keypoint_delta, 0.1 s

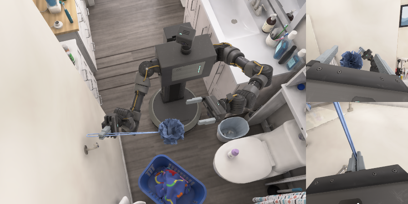R -260 1019 267, -28 -66 -69, -1 -72 69, 3. L 144 963 353, -93 -25 -25, -33 32 89, 110. Camera 2559, -3 92 38, 100 4 0

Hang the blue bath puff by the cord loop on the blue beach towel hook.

R500500500500497502500503496 L490519488502495503499506499
